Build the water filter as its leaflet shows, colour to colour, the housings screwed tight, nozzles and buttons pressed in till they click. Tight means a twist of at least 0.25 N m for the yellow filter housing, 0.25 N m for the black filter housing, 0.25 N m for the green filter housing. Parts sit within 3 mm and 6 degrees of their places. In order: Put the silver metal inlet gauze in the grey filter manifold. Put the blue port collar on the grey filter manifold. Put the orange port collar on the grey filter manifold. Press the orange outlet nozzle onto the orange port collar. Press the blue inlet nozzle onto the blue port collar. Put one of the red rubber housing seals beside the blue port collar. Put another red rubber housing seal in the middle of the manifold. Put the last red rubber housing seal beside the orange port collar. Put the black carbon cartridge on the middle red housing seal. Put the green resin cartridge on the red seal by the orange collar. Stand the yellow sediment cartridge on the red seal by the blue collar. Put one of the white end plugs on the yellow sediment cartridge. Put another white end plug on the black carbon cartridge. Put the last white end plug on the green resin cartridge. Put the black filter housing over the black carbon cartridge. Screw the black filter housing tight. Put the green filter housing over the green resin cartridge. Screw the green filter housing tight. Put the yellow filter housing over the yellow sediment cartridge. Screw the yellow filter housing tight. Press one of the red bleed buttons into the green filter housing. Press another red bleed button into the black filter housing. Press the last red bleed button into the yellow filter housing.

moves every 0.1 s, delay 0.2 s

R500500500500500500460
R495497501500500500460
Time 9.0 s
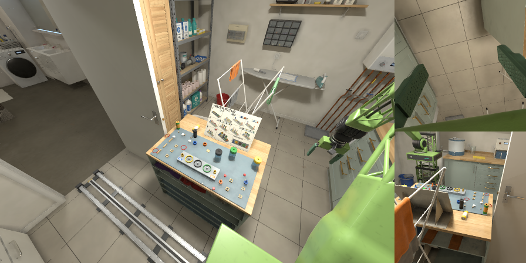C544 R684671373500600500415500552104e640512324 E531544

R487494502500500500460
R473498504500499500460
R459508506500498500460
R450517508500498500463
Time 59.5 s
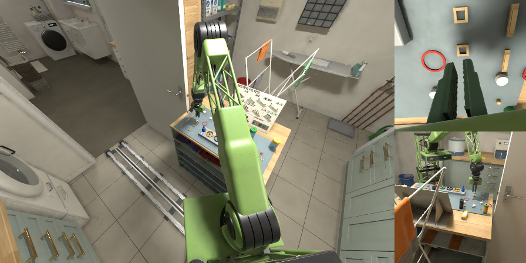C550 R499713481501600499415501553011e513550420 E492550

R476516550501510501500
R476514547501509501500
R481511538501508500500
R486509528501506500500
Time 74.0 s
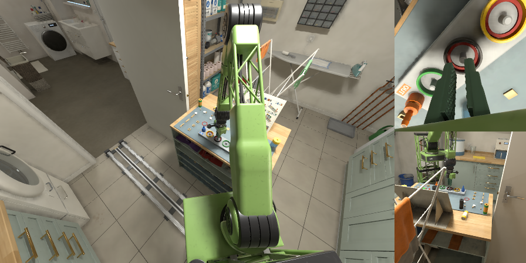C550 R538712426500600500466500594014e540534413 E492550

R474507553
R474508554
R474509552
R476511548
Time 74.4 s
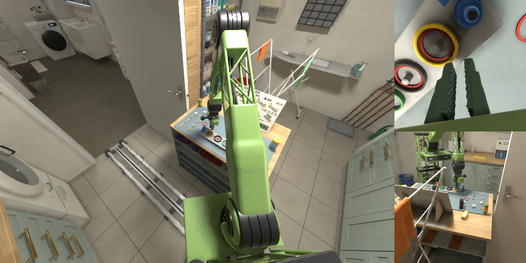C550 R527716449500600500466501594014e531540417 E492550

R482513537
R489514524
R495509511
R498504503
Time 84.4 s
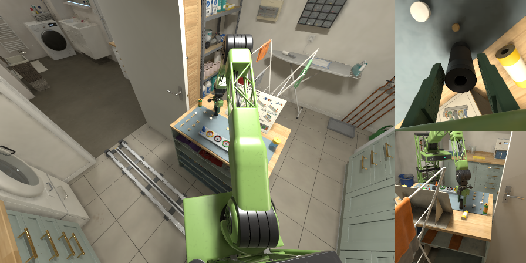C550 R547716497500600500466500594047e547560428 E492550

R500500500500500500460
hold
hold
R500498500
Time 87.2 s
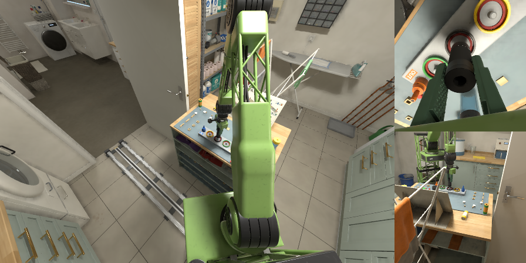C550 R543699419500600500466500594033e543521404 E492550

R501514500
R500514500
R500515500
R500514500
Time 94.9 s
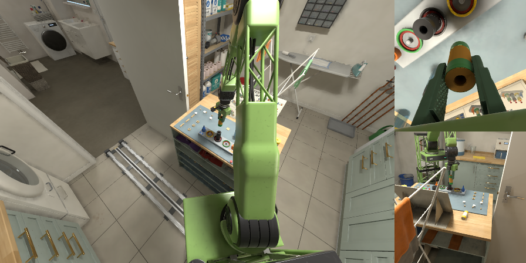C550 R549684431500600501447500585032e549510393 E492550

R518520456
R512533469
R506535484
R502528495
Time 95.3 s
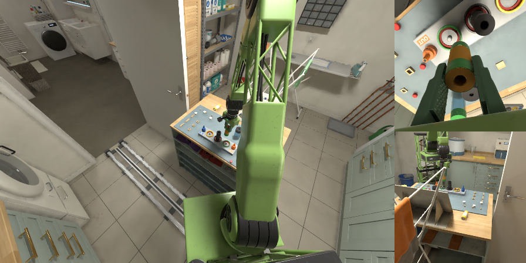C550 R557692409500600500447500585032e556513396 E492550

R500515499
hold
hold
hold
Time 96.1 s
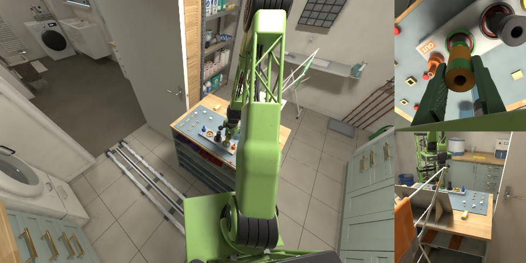C550 R558702407500600500447500585032e558523404 E492550

R499514500
R500514500
R500508500
hold
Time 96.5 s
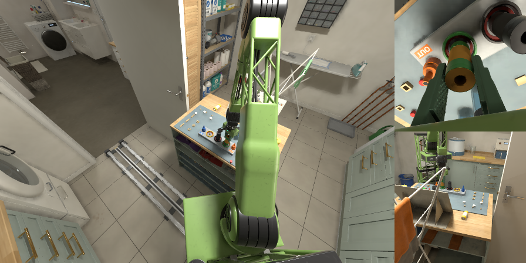C550 R558707407500600500447500585032e558529409 E492550

hold
hold
R500501500500500500512
R500500500
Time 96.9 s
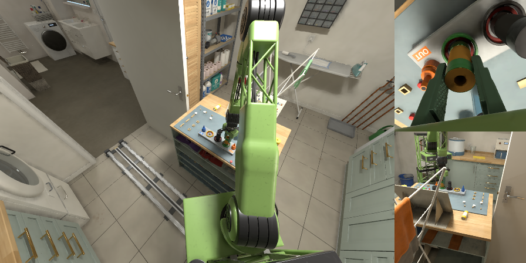C550 R558708407500600500447500585032e558529409 E492550

R500499500
R500495500
R500487500
R500477500
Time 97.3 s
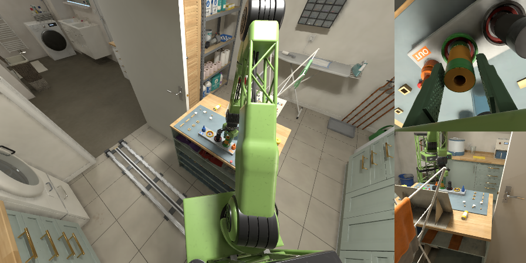C550 R558708407500600500447500585044e558528409 E492550

R500462500500499500500
R499452503500497500500
R498451509501492499500
R496457516501486498500
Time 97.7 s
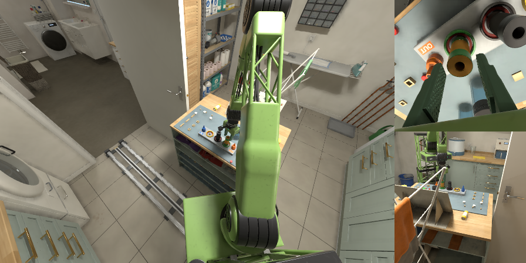C550 R558695407500600500446500584044e557514396 E492550

R495464523502480497500
R493471530503473497500
R491480535503468497500
R490488538504467498500
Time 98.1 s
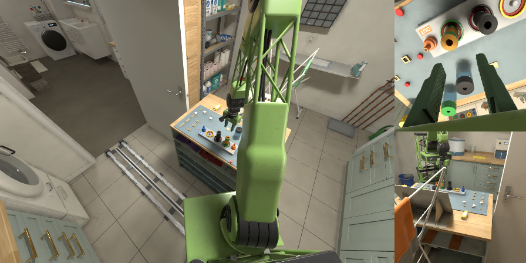C550 R556678415503600503427500569044e552502384 E492550

R490494536504469498500
R492497532504472499500
R491499529504474499500
R492499526504477500500
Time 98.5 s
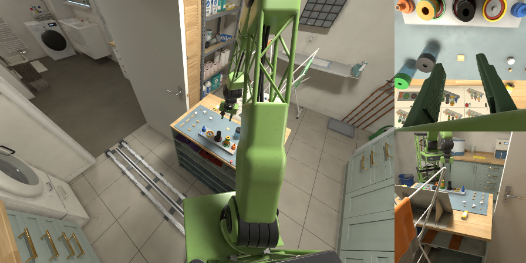C550 R552673431503599509404500528044e549502384 E492550

R492499524504479500500
R493499522504479500500
R493499522503480500500
R493499521503481501500
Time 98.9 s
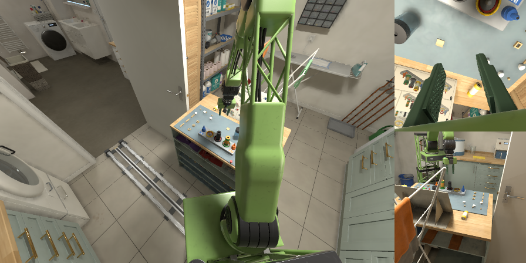C550 R548672443499599516401500490044e548504387 E492550

R493499521503481501500
R493499520503481501500
R492498521503480501500
R491499523503478502500
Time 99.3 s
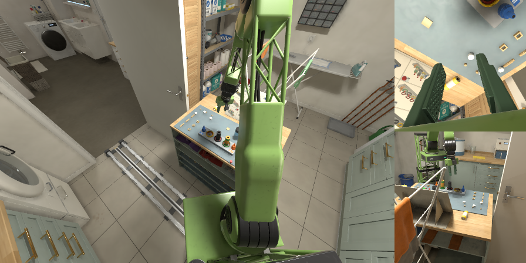C550 R546672451494598518406500466044e548506389 E492550

R491499524503478502500
R492499522503480502500
R494498517502483502500
R497499510501490501500
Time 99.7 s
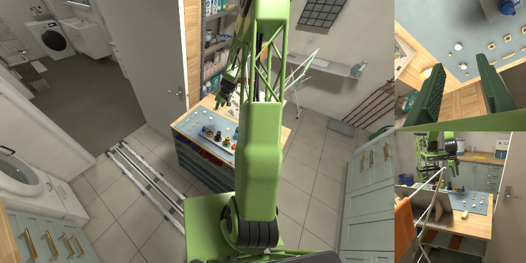C550 R542672460485597519421500438044e549509392 E492550

R499500504
hold
hold
hold
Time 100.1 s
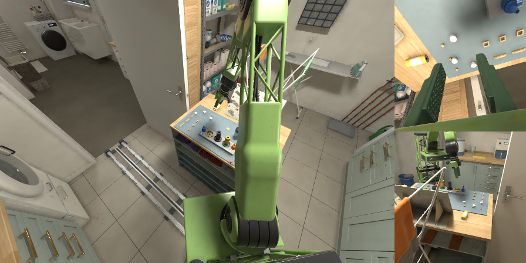C550 R541671464482597518430500429044e550511394 E492550

hold
hold
R501500499
hold
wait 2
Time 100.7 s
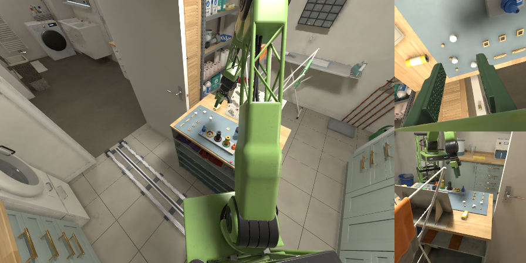C550 R541671464482597518429500429044e550510394 E492550

B500500499
B506506490
B517516475
B528527459
B535535449
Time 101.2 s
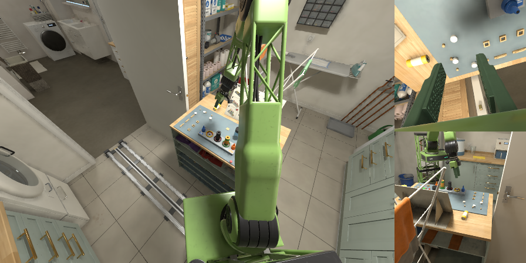C550 R541671464482597518429500429044e550510395 E492550

B536539445
B531537450
B522528462
B512516478
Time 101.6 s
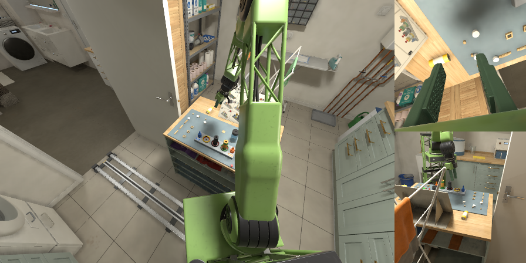C550 R541671464482597518429500429044e550511394 E492550

hold
hold
hold
hold
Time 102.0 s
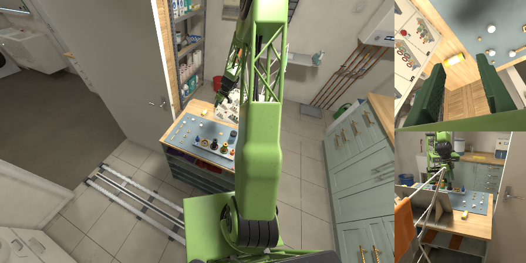C550 R541671464482597518429500429044e550510394 E492550

hold
hold
R500489500
R500478500
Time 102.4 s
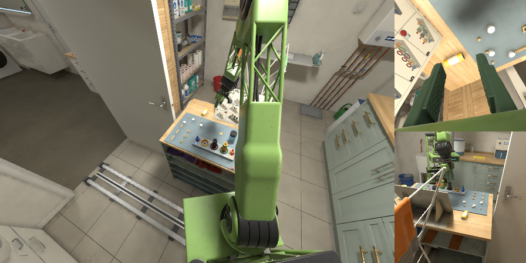C550 R541671464482597518429500429044e550510394 E492550

R499473502500497500500
R497478507501493501500
R494488517501484502500
R490497525502476503500
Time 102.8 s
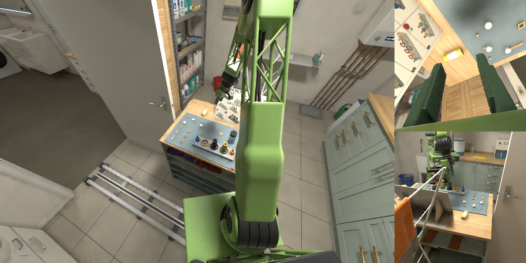C550 R540662465481596518433500426044e550505388 E492550

R488505531502470504500
R488506533502468505500
R488506532502467505500
R488507532501467505500
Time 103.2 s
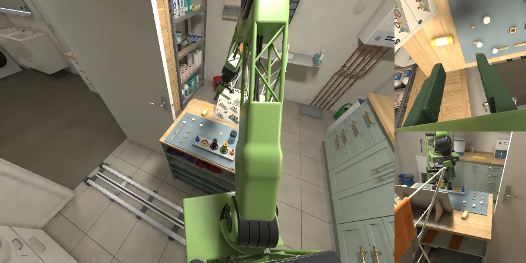C550 R536662477470595510469500405044e551513397 E492550

R487508532500467505500
R488508531500467505500
R489509530499467506500
R490509530498467505500
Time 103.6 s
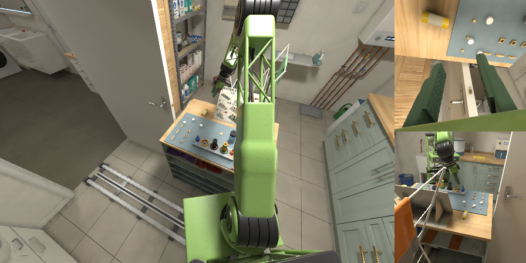C550 R531665491462592493518500402044e551529410 E492550

R491512531498467505500
R491516530498468505500
R492523528497470504500
R493529526497472503500
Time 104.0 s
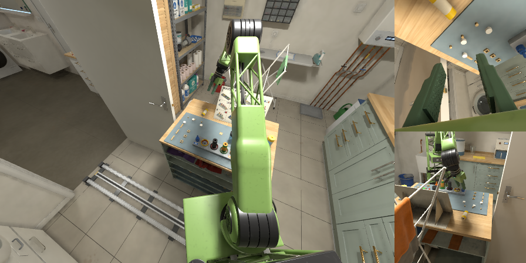C550 R527671505466589469567500426044e548552424 E492550

R495539520498479502500
R497551512499487501500
R498559506499494501500
R499561503500498500500
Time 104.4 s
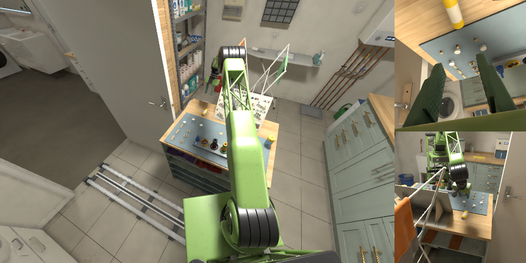C550 R525686512473587458584500446044e543579436 E492550

R500556500
R500546499
R500534500
R500522500
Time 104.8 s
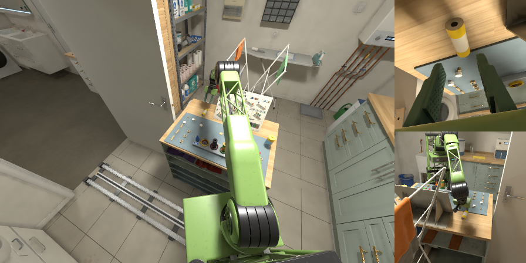C550 R525711513474587457585500448044e543596440 E492550

R500510500
hold
hold
hold
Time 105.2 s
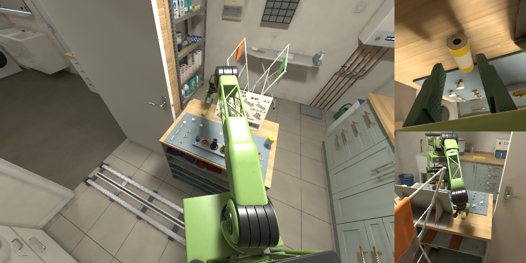C550 R525716513474587457585500448044e543600441 E492550

R499501499
R498509496
R496517493
R494523490
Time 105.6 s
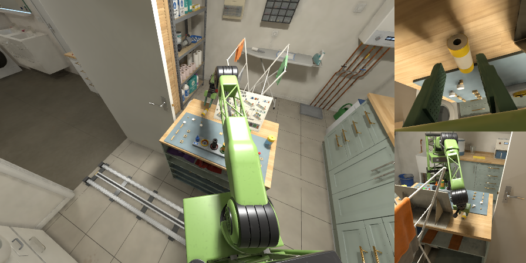C550 R525717512474587458585500448044e542600441 E492550

R493523489
R493520489
R495517492
R497510495
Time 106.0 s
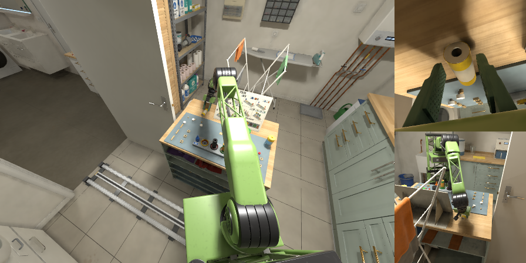C550 R522726508474587457585500448044e541603442 E492550

hold
hold
hold
hold
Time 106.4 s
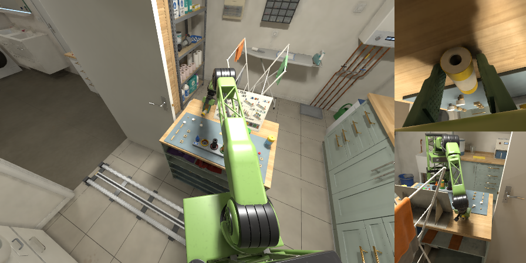C550 R521729507474587458585500448044e540603442 E492550

hold
R500500500500500500460
R500500500500500500460
R500500500500500500460
R500500500500500500466
hold
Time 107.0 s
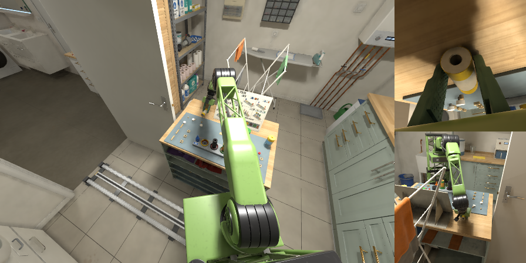C550 R521729507474587458585500448033e540603442 E492550

hold
R500493500
R500481500
R500468497501501499500
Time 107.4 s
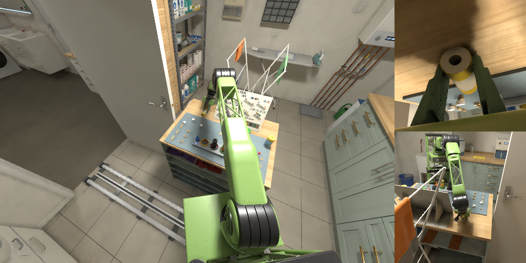C550 R521729506474587458585500448033e540602442 E492550

R499461490504504497500
R498461484507507495500
R498469477510510493500
R499481471511513491500
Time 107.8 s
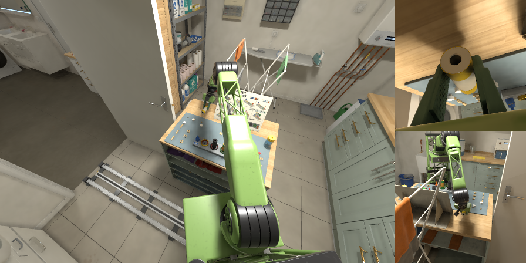C550 R521713503475590464582500443033e539582437 E492550

R499486468512514489500
R499490467512515488500
R499494466512515487500
R500498466511515486500
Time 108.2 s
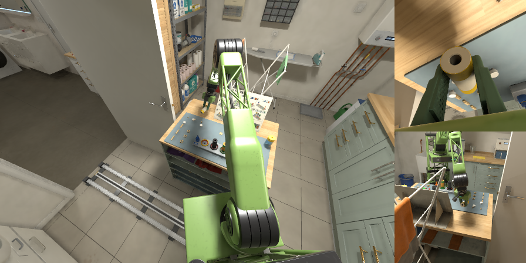C550 R520707492482597482570500429033e535555426 E492550

R500498471509512487500
R501498478506509490500
R501499482504508491500
R501499481504508492500
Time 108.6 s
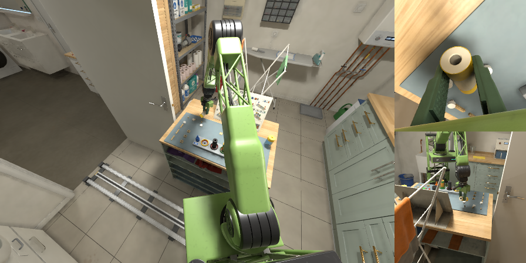C550 R520706478499600500555500416033e527543418 E492550

R500499481504508492500
R501498481504508492500
R501499481504508491500
R500498480504508491500
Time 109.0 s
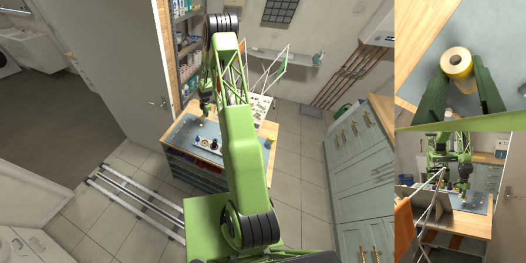C550 R520705469512599506543500410033e521539415 E492550

R501498480503508491500
R502498480503508491500
R501498480503509491500
R501497476503510489500
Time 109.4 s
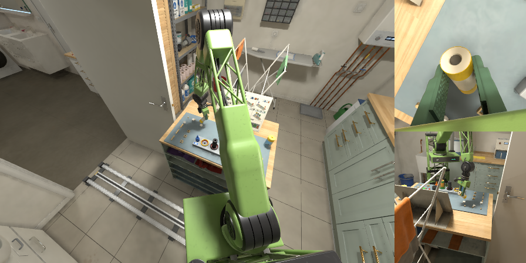C550 R521704461524597508534500406033e514537412 E492550

R501496467503513485500
R501495461503515482500
R502494453503517479500
R502493444501521475500
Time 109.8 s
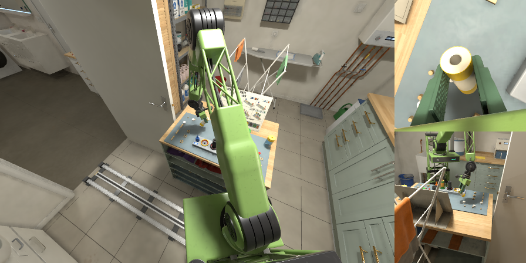C550 R521703447546589507515500401033e503537409 E492550

R500492438499523473500
R499491435496523473500
R499491441495521476500
R498493453495517481500
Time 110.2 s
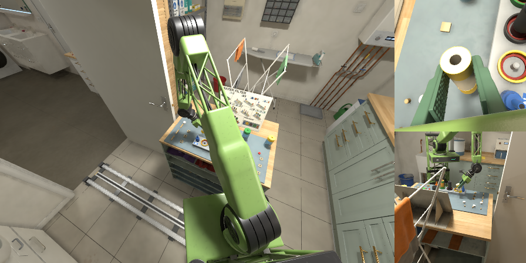C550 R522700425571570492488500401033e485544407 E492550

R498496470496512488500
R499498485497506494500
hold
hold
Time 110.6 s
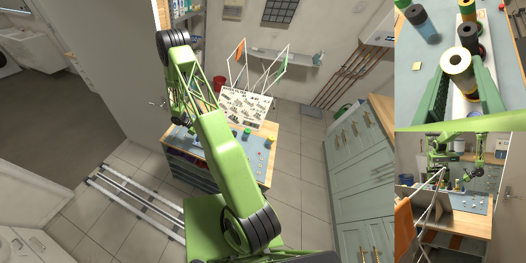C550 R521697409582551472468501405033e478551408 E492550

hold
R500507500
R499513500
R499516501
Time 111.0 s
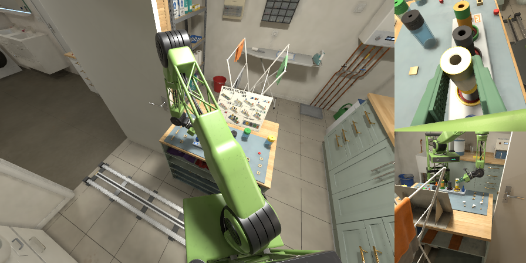C550 R521697408582550471467500406033e477552409 E492550

R499515500
R500514500
R501514500
R500508500
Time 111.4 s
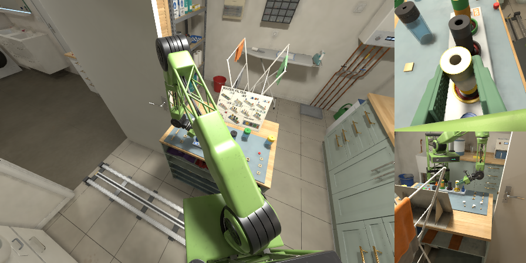C550 R520704408582550471467500406033e476559412 E492550

R500503500
hold
hold
R500502500500500501510
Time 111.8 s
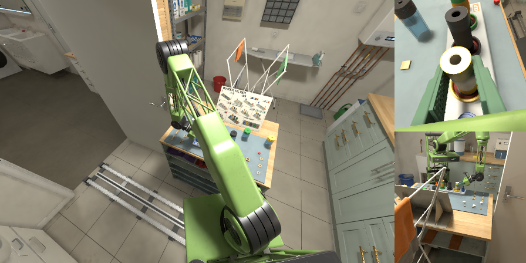C550 R520706408582549471467500406033e475560412 E492550

R500500501500500501508
R501499500
R500495500
R500488500
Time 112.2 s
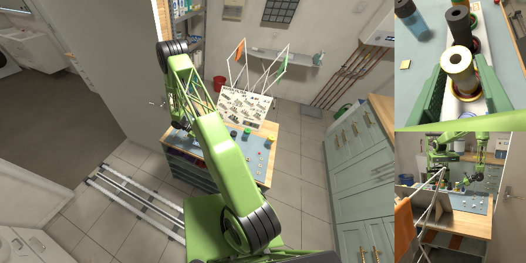C550 R521706408582550471467500406041e476560412 E492550

R500478500
R500469500500501501500
R498467502501503502500
R491480508502509505500
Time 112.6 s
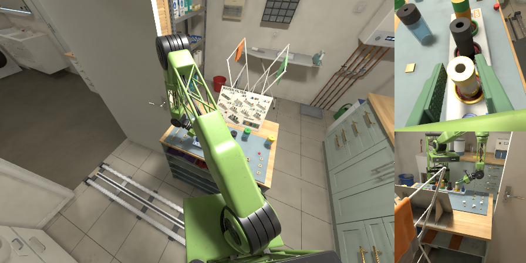C550 R520697408581550471467500406041e478551409 E492550

R484496515504516508500
R477509523506522511500
R473513527508527513500
R470516530511529514500
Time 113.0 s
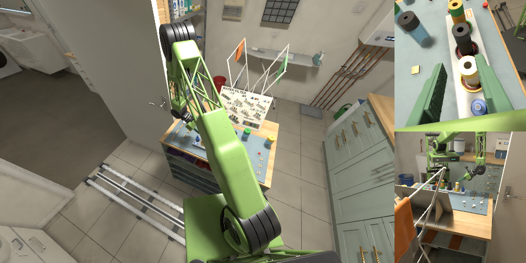C550 R514693414568561459447501415041e485545408 E492550

R470518532513530513500
R469517532514530511500
R469518534514530510500
R470518536516529509500
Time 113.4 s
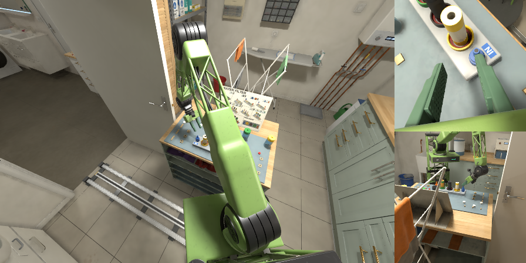C550 R501700427535579449417501445041e496546413 E492550

R471517537517529507500
R471516537518530505500
R472517538518530503500
R474516539518530501500
